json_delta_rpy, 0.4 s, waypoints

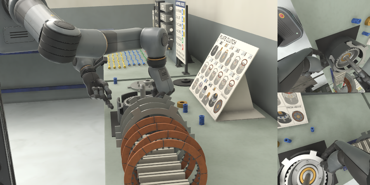R 474 -283 112, -18 60 -78, 36 -70 -62, 0, tips 16 41 122, 24 55 125, 6 53 126, -14 43 57. L 333 -115 106, 19 -98 7, -2 7 100, 0, tips 35 -78 95, 30 -110 121, 6 -40 65, -13 -38 59. Base. Camera 66 -1380 493, 29 91 -29, 95 -31 -4

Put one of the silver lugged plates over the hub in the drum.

{"right": {"position": {"x": 3.3, "y": -9.0, "z": -2.4}, "rotation": {"roll": -0.3, "pitch": 0.0, "yaw": 0.0}, "thumb": {"thumb_x": 0.0, "thumb_y": -2.5, "thumb_z": -0.4}, "index": {"index_x": 0.0, "index_y": 1.3, "index_z": 0.2}, "middle": {"middle_x": 0.0, "middle_y": 2.3, "middle_z": -0.4}, "ring": {"ring_x": 0.1, "ring_y": 0.1, "ring_z": 0.0}}, "left": {"position": {"x": 0.8, "y": 0.1, "z": -0.2}, "thumb": {"thumb_x": -0.3, "thumb_y": 0.3, "thumb_z": 0.3}, "index": {"index_x": 0.1, "index_y": 0.0, "index_z": 0.0}, "middle": {"middle_x": 0.0, "middle_y": 0.0, "middle_z": -0.1}, "ring": {"ring_x": 0.2, "ring_y": 0.0, "ring_z": -0.1}}, "base": {"forward": 0.0, "left": 0.0, "turn_left": 0.1}}
